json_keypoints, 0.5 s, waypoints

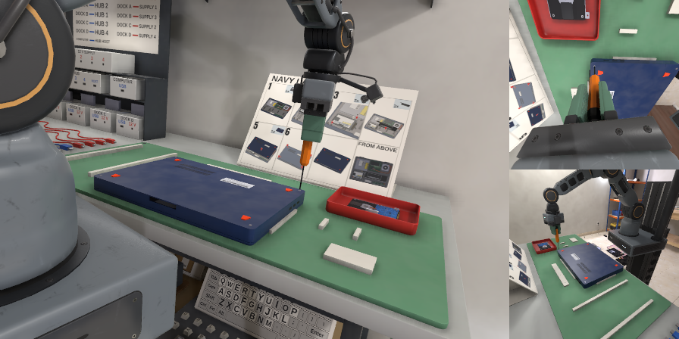R 591 -4 157, 0 0 -100, -92 -39 0, 18. Base. Camera -10 -317 257, 78 57 -27, 61 -78 12
{"arm": {"points": [591.3, -4.9, 276.8, 608.7, 3.1, 156.9, 573.9, -11.8, 156.8]}, "base": [0.0, 0.0, 0.000]}

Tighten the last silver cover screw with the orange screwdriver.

{"arm": {"points": [586.1, -5.4, 272.7, 600.7, -8.8, 152.8, 572.2, -1.3, 152.7]}}
